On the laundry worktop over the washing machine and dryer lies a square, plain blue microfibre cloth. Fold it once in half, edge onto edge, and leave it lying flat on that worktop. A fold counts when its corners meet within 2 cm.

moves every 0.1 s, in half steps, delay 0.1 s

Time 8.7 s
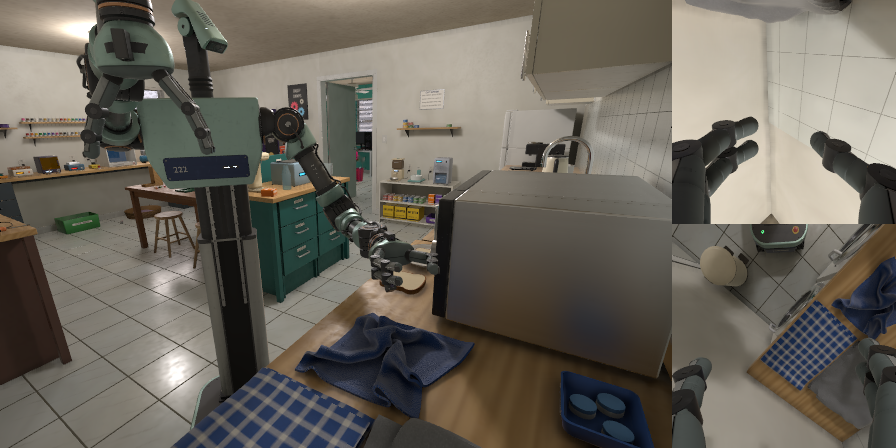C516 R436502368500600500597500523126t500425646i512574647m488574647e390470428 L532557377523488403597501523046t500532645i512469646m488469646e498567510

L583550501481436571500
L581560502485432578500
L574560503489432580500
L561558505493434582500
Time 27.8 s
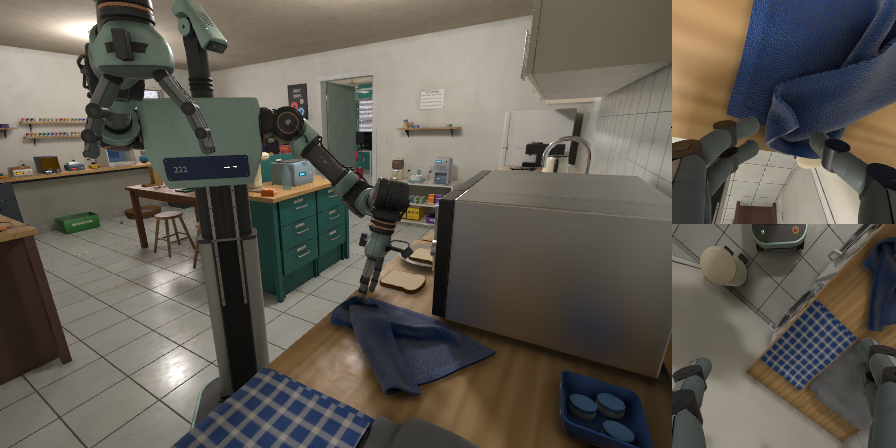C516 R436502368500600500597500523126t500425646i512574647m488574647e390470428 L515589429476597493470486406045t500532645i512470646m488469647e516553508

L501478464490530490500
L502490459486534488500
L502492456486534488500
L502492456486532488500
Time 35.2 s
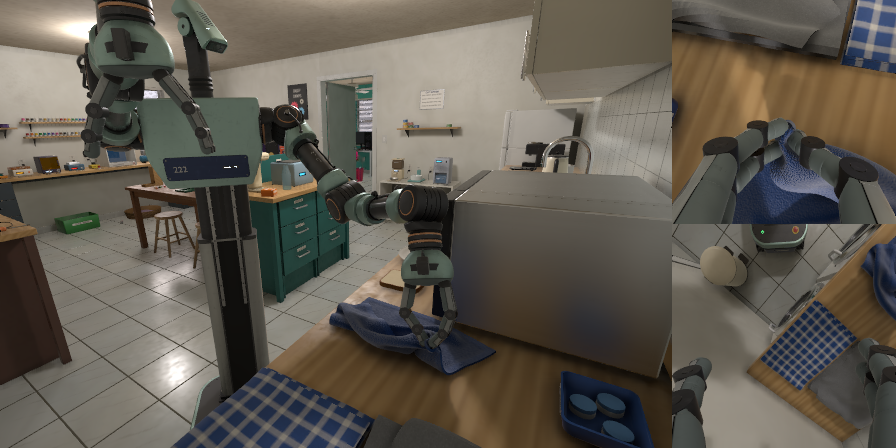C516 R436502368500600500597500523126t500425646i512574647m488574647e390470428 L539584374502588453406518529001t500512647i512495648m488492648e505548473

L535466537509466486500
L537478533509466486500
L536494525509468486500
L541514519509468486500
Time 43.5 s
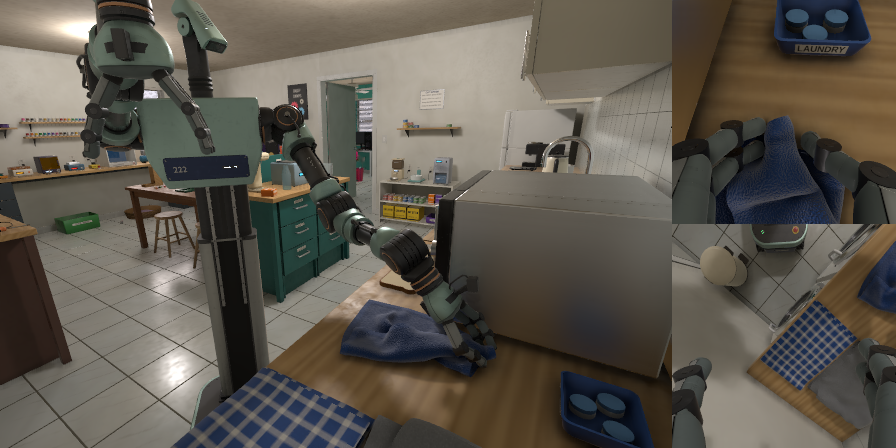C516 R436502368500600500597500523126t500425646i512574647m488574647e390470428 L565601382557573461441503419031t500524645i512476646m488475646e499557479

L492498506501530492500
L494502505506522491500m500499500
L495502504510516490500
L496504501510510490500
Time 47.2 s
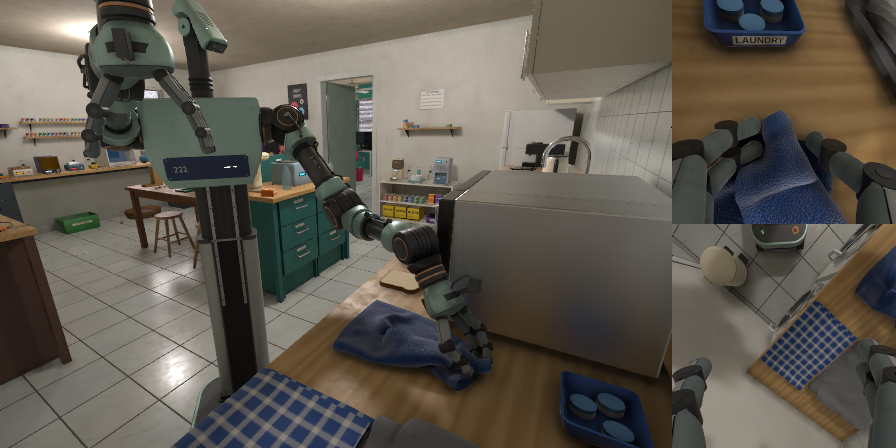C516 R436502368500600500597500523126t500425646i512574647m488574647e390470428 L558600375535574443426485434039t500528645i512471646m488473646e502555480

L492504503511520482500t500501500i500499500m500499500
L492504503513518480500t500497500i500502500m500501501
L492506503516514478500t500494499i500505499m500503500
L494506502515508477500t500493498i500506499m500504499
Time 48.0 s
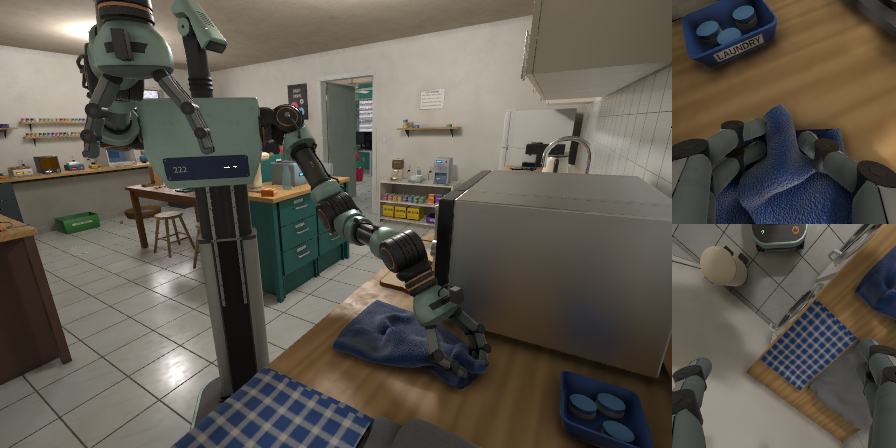C516 R436502368500600500597500523126t500425646i512574647m488574647e390470428 L557602375545573449415516450027t500521644i512477645m488477646e498557478

hold
hold
L497502502t500501500
L496502501t500509501i500492501m500492501
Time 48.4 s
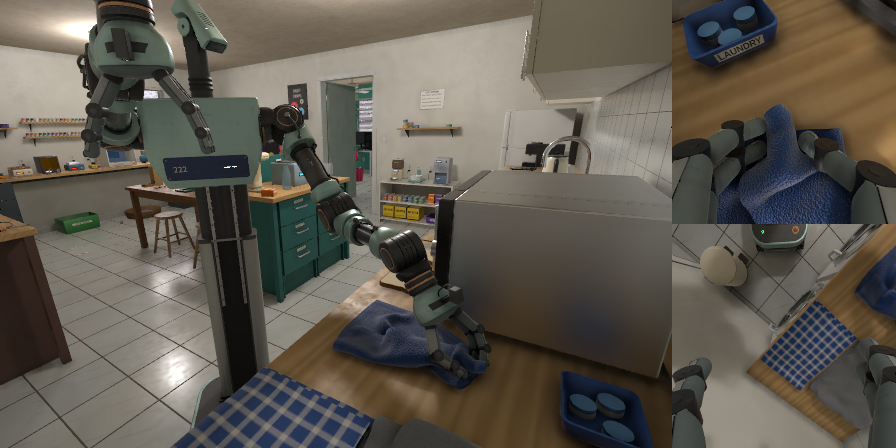C516 R436502368500600500597500523126t500425646i512574647m488574647e390470428 L557602375545573448415516450027t500521645i512477646m488477646e498557478

L494502499t500522502i500480501m500480501
L493502500500498503500t500529501i500474500m500473500
L493502500498496504500t500528499i500479499m500475499
L492504499t500524498m500485499
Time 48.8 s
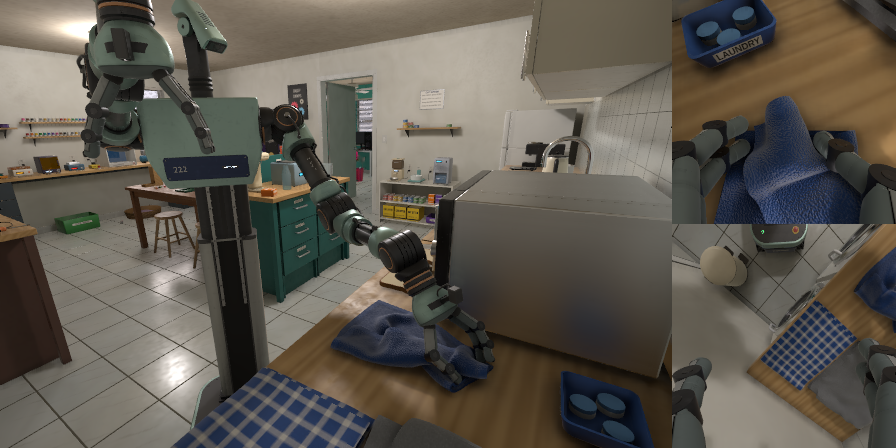C516 R436502368500600500597500523126t500425646i512574647m488574647e390470428 L556601375544573448415514449073t500543646i512453647m488453647e497557478

L492506496500498503500t500519498m500495500
L492504496500498503500t500514499
L492504499t500510499m500501500
L492504499500498500500
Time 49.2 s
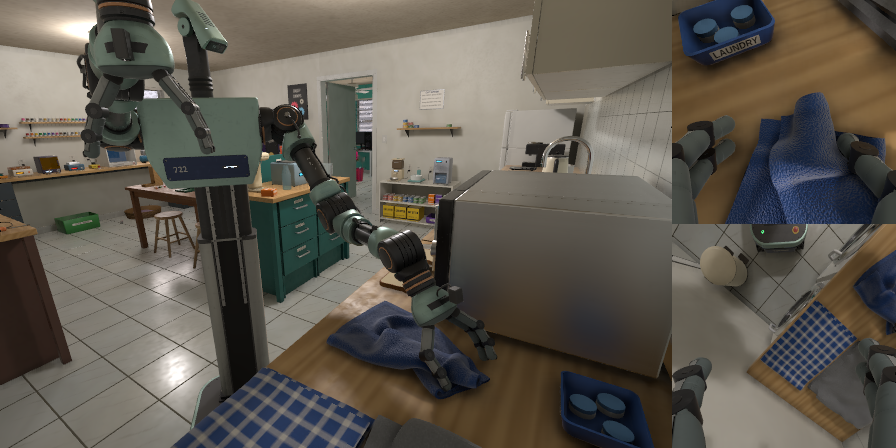C516 R436502368500600500597500523126t500425646i512574647m488574647e390470428 L555602374543574448416512447094t500559644i512449646m488448647e497557477

L492504499t500503500
L492504499501498502500t500501500
L492504499t500499501
L490504497500498500500t500499501
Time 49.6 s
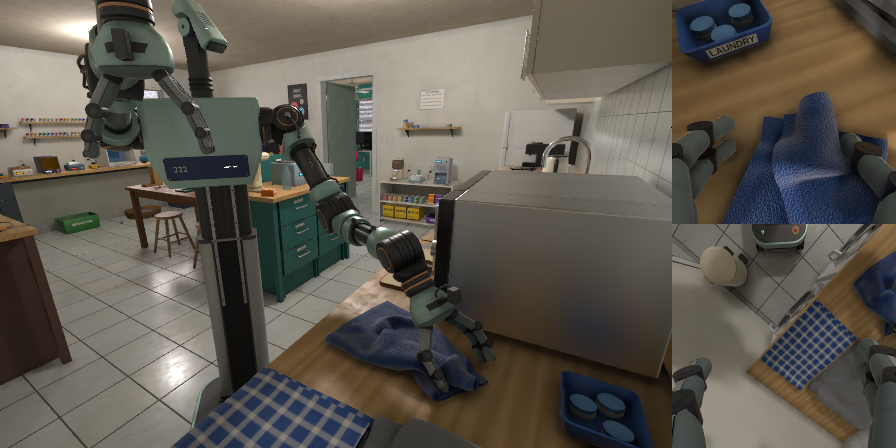C516 R436502368500600500597500523126t500425646i512574647m488574647e390470428 L554602373542574448416510446093t500558645i512449646m488448647e497557477

L490502497t500498501
L493502498t500499500
L493504498500500500500t500499500
L493502498500498500500
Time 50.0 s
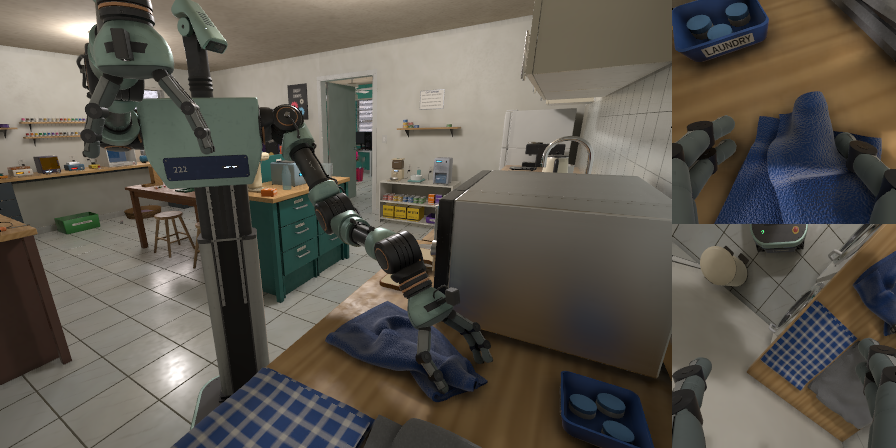C516 R436502368500600500597500523126t500425646i512574647m488574647e390470428 L553602372542574447416509446088t500554645i512449646m488448647e496557476

L493502498t500500501
L492502496
L490502497500500500500
Lt500502500
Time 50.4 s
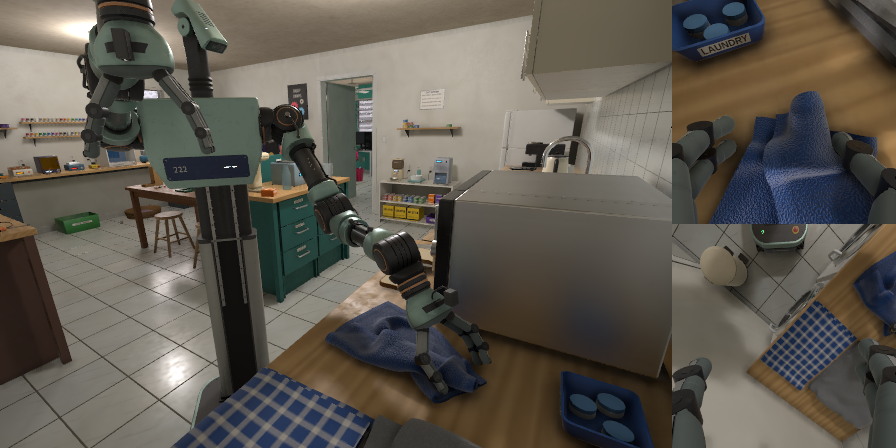C516 R436502368500600500597500523126t500425646i512574647m488574647e390470428 L552602372542574447417509445086t500552646i512449646m488448647e495557476

L494502499
L496502501502498499500
Lt500503499
Lt500504499
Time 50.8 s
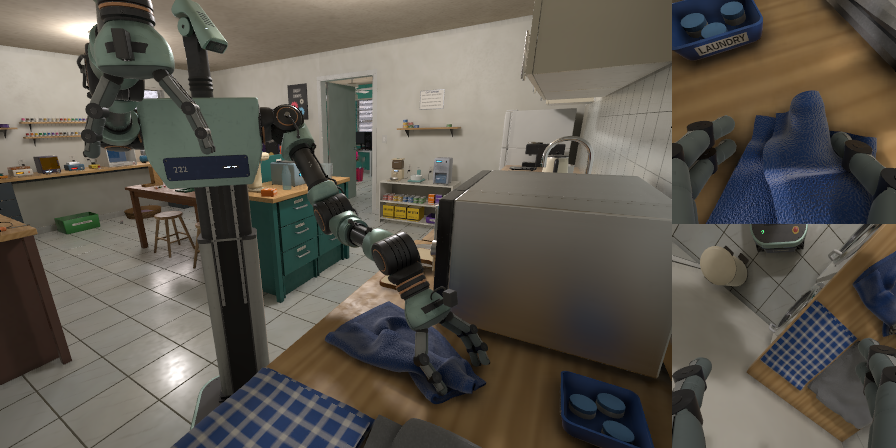C516 R436502368500600500597500523126t500425646i512574647m488574647e390470428 L551602371542574447417508445086t500552646i512449646m488448647e495557476

L497498500
L496484501
L494464502
L492440506
L489428508501500502500t500495500i500505500m500504500
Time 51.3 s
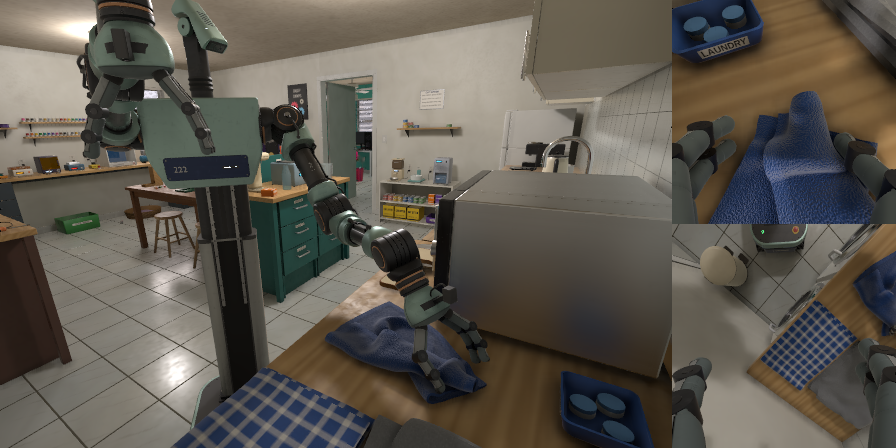C516 R436503368500600500597500523126t500425646i512574647m488574647e390470428 L551598371542574448417508445089t500555645i512449646m488448647e496557476

L487440512510504507500t500493500m500505500
L486462515520508513500i500505500m500505500
L485478516523512518500i500505500m500505500
L483482520527512520500t500498500m500504500
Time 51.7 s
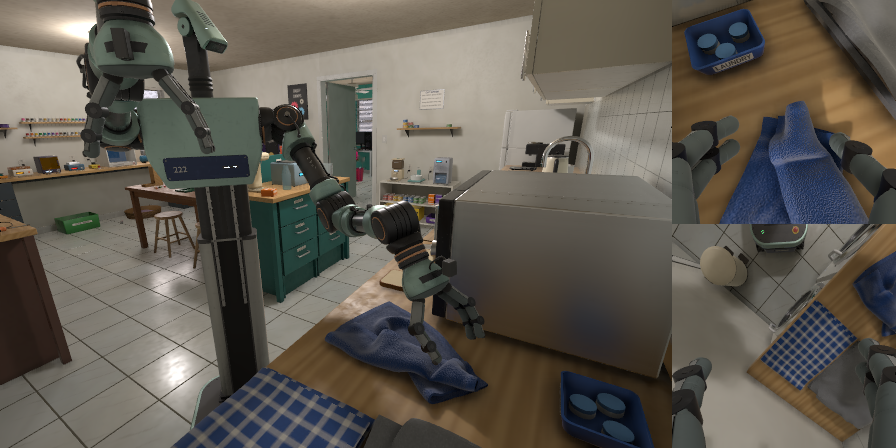C516 R436502368500600500597500523126t500425646i512574647m488574647e390470428 L548588374535581454414508449078t500549645i512453646m488453647e499553474

L482486523528512521500t500498500m500503500
L479488523528512521500t500497500
L478488524527512520500t500501500
L479490523523510518500t500497500i500504500m500504500
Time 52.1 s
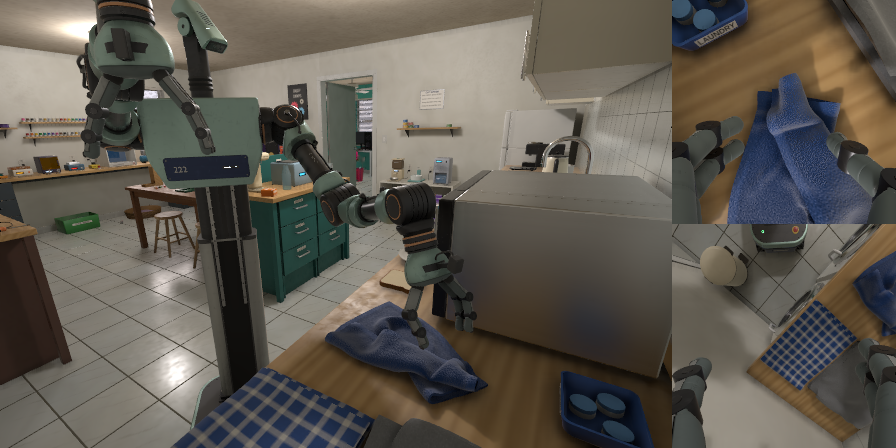C516 R436502368500600500597500523126t500425646i512574647m488574647e390470428 L544586379518593469409504458073t500546645i512456646m488456647e501546468

L484492519519508516500i500501500m500501500
L490494513514506509500t500495500i500503500m500502500
L493494508t500499500i500499500m500499500
hold
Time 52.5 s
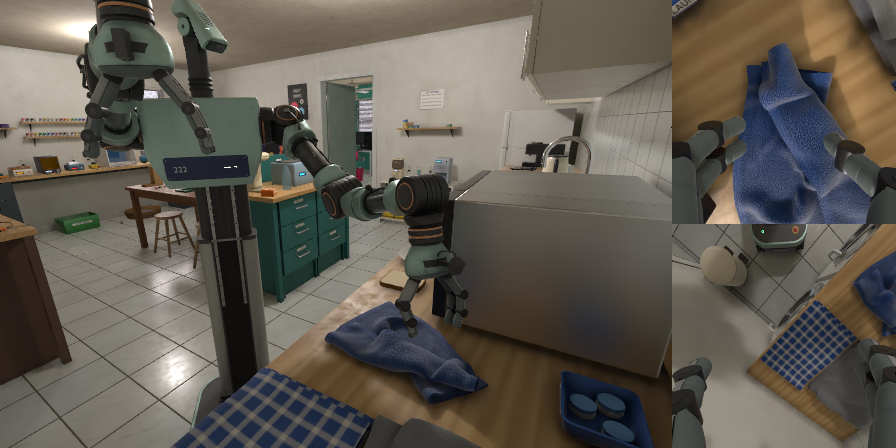C516 R436502368500600500597500523126t500425646i512574647m488574647e390470428 L542585382508598481407500464068t500543645i512459646m488458647e502542464

L497496502500500500500
hold
hold
hold
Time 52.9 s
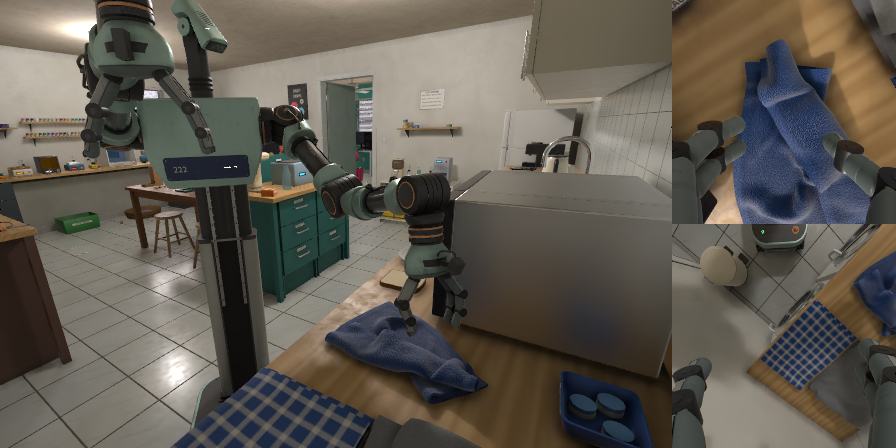C516 R436502368500600500597500523126t500425646i512574647m488574647e390470428 L541584382508598481407500464069t500544645i512458646m488458647e502542464

hold
L497498502
L497500502
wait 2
L497496502
hold
L495496504500502500500t500491500i500509500m500508500
L489498506503508500500t500498500i500502500m500501500
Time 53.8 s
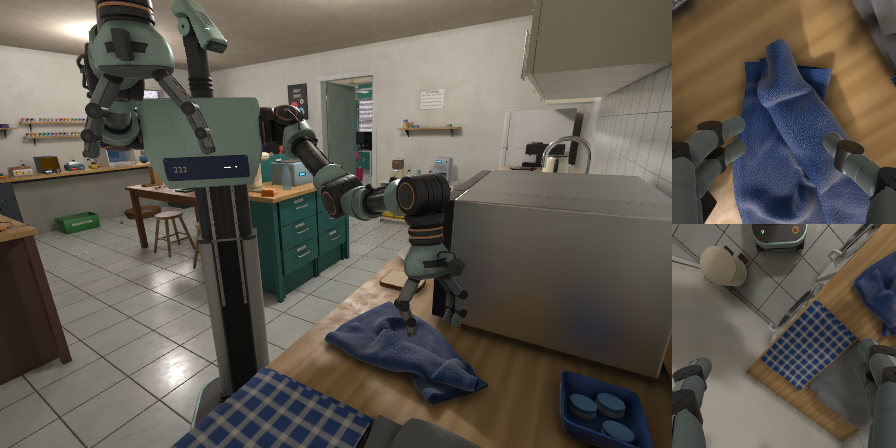C516 R436502368500600500597500523126t500425646i512574647m488574647e390470428 L541585382508598481407500464069t500544645i512458646m488458647e502542464

L484500509507516500500t500494500i500504500m500504500
L478502511510524497500t500495500i500505500m500505500
L474502512512530499500i500505500m500505500
L471502514514532499500t500495500i500505500m500505500
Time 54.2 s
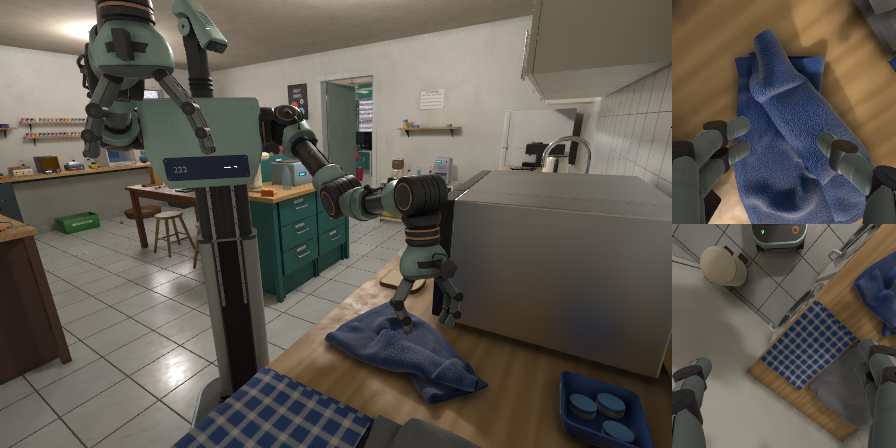C516 R436502368500600500597500523126t500425646i512574647m488574647e390470428 L538586384506599486403503478055t500536645i512464647m488464647e500543463

L469502515514534499500t500500501i500501500m500501500
L469502515513534498500t500496500i500503500m500503500
L471502514513534498500t500498500m500503500
L471502514514534499500t500497500
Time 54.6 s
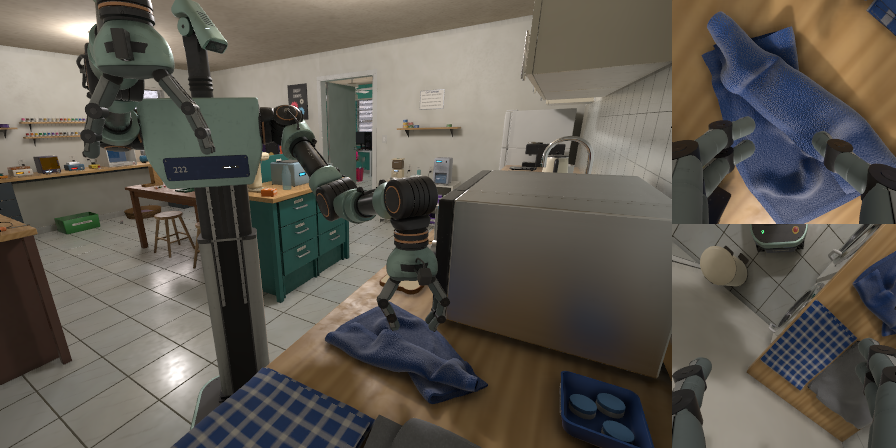C516 R436502368500600500597500523126t500425646i512574647m488574647e390470428 L532587387505600494400505503049t500533646i512467647m488467647e497544462

L468502514514534499500t500499500
L469504515514534499500t500501500
L469504515514532499500t500501500
L469504515515532497500
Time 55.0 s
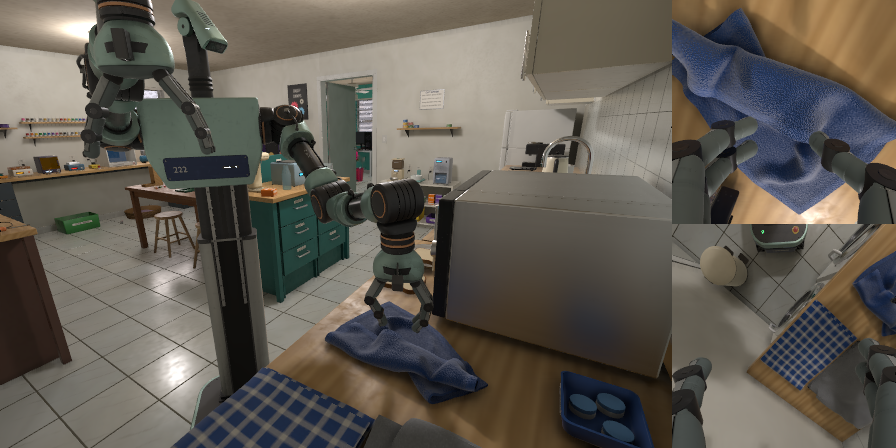C516 R436502368500600500597500523126t500425646i512574647m488574647e390470428 L527588389505600503403504526046t500531645i512469647m488469647e494545461

L472504513513532498500
L477506512514532499500
L478510511512526499500
L482514509507518500500
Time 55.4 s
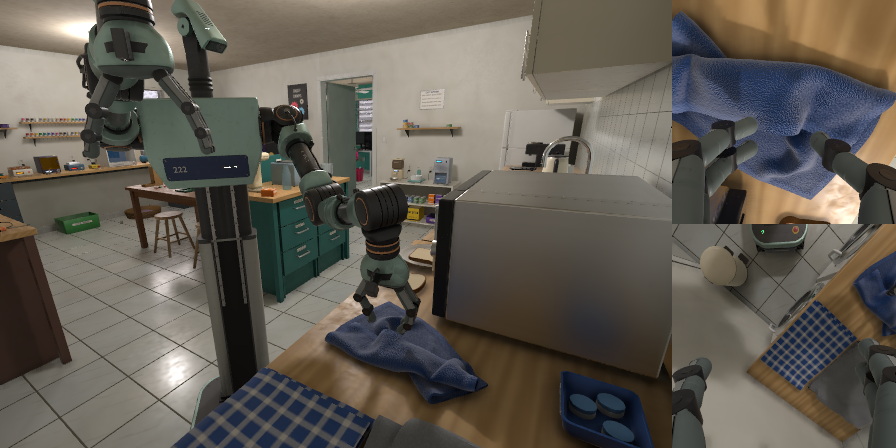C516 R436502368500600500597500523126t500425646i512574647m488574647e390470428 L521590392509599512414501551046t500532645i512469647m488469647e489546459

L488522507504510499500
L491530504
L494534505
L497534502
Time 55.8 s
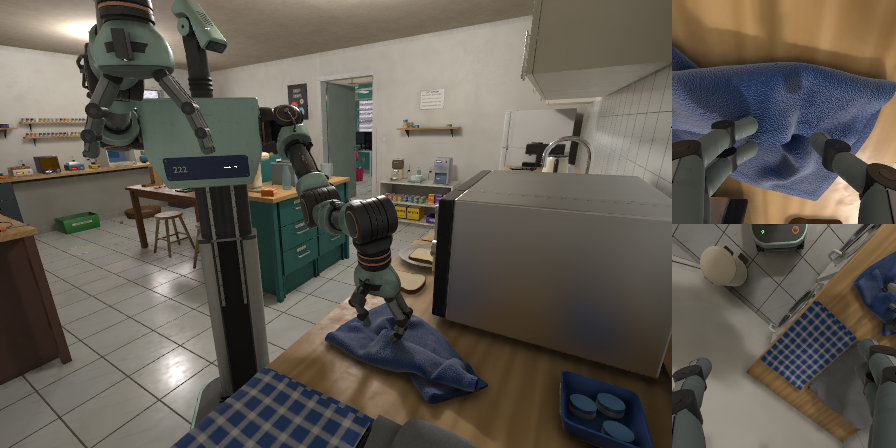C516 R436502368500600500597500523126t500425646i512574647m488574647e390470428 L519596393510598515417500556046t500532645i512469647m488469647e487548460

L498524504
hold
hold
L498498501
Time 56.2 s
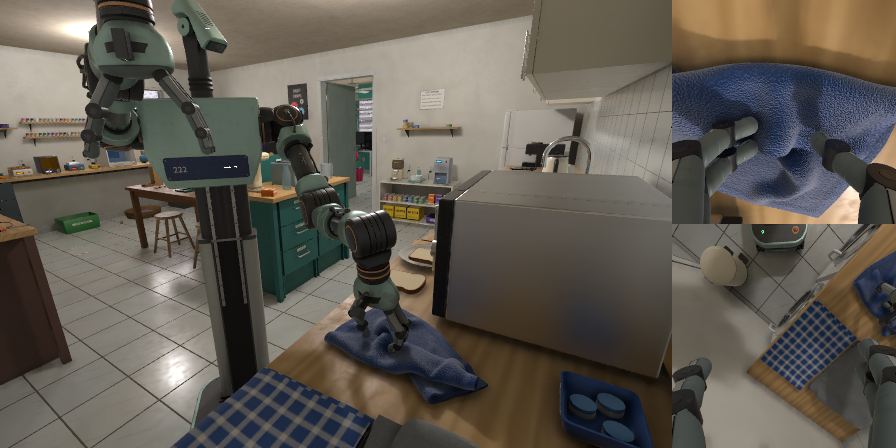C516 R436502368500600500597500523126t500425646i512574647m488574647e390470428 L519600394510598514417500556046t500532645i512469646m488469647e487549461

Lt500495500i500505500m500505500
hold
Lt500495500i500505500m500505500
Lt500495500i500505500m500505500
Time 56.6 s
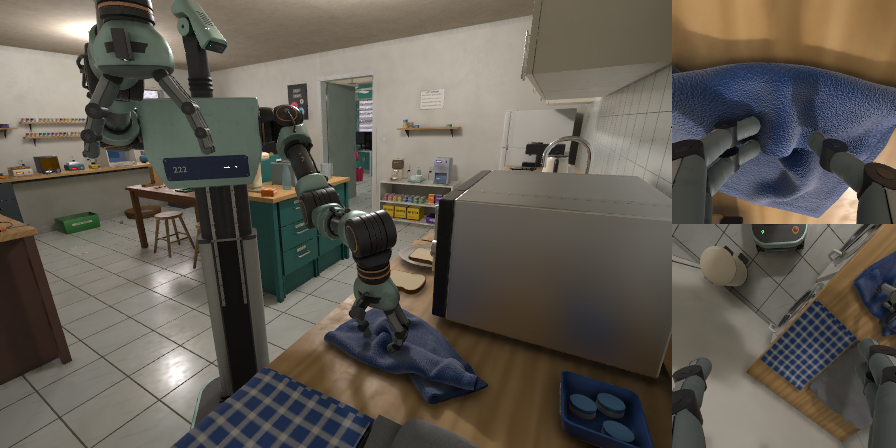C516 R436502368500600500597500523126t500425646i512574647m488574647e390470428 L519600393510598515417500556039t500528645i512472646m488472647e487549460

Lt500495500i500505500m500505500
Lt500495500i500505500m500505500
Lt500495500i500505500m500505500
Lt500495500i500505500m500505500
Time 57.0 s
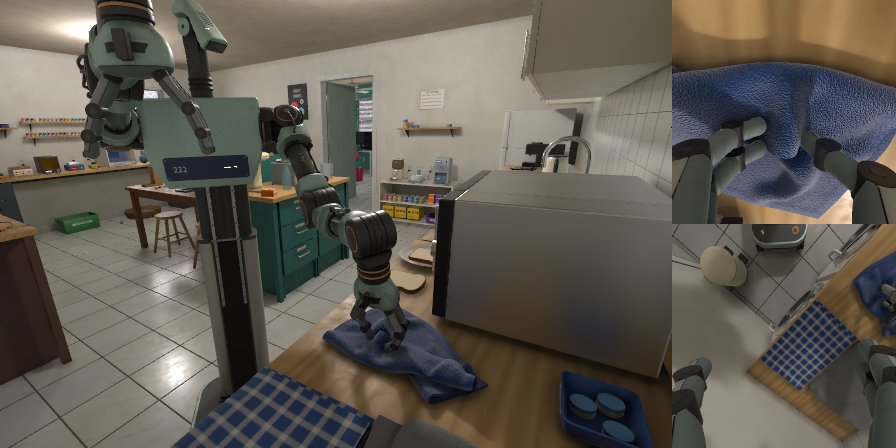C516 R436502368500600500597500523126t500425646i512574647m488574647e390470428 L519600393510598515417500556028t500522645i512477646m488478647e487549460

Lt500495500i500505500m500505500
Lt500495500i500505500m500505500
Lt500495500i500505500m500506500
Lt500495500i500505500m500506500
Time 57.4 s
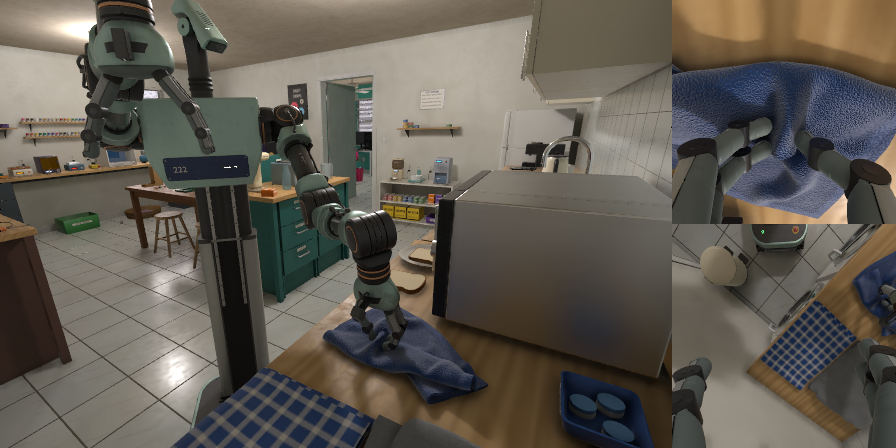C516 R436502368500600500597500523126t500425646i512574647m488574647e390470428 L519600393510598515417500556018t500517646i512482647m488482647e487549460

Lt500495500i500505500m500506500
Lt500494500i500505500m500506500
Lt500494500i500506500m500507500
Lt500493499i500506499m500508499
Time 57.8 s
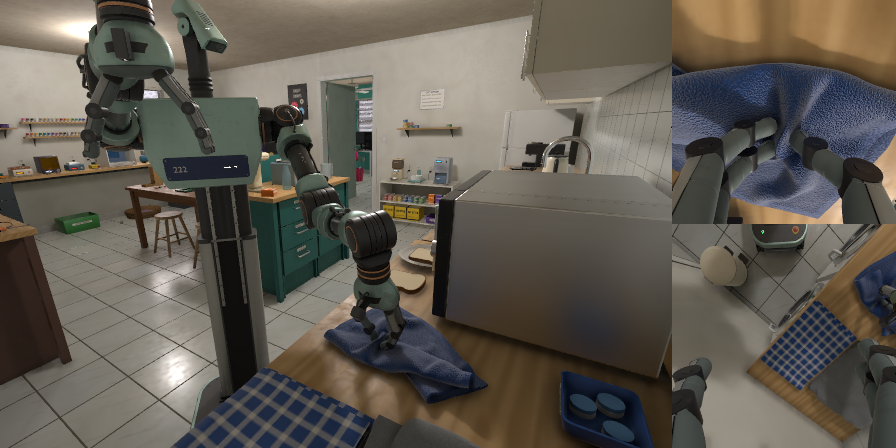C516 R436502368500600500597500523126t500425646i512574647m488574647e390470428 L519600393510598515417500556008t500512646i512487647m488488648e487549460

Lt500492499i500507499m500509498
Lt500497498i500507499m500510498
Lm500504498
Lt500497498i500507499m500504498
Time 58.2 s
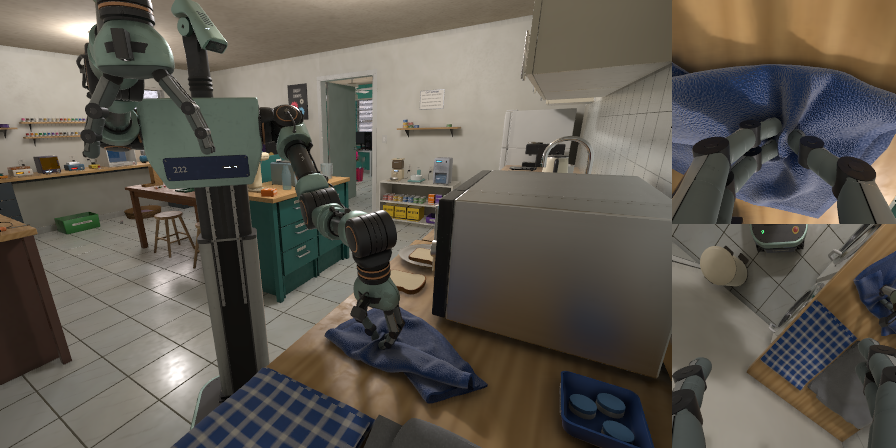C516 R436502368500600500597500523126t500425646i512574647m488574647e390470428 L519600393510598515417500556005t500512647i512491648m488491649e487549460

Li500507499
Lt500496498i500507499
Lt500495498i500504498m500505498
Lt500491497i500506497m500508497
Lt500488495i500508496m500510496
Lt500487495i500509496m500510496
